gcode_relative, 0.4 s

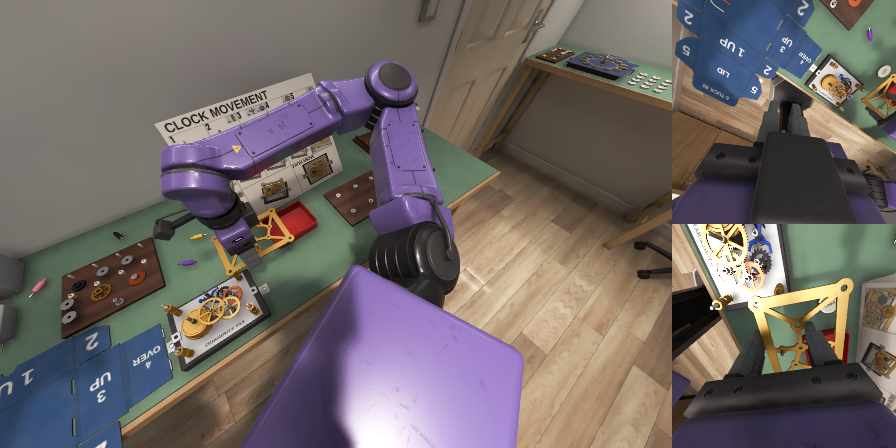R 369 -167 112, 0 -1 -100, 92 -40 0, 56. L 406 156 316, 0 1 -100, 0 -100 -1, 18. Base. Head -59 54. Camera 88 -63 529, 30 -50 -81, -86 -52 0

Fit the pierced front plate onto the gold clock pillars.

T1 G91 G1 X-4.4 Y92.8 Z0.1 A0.0 B0.0 C0.0 S45.8
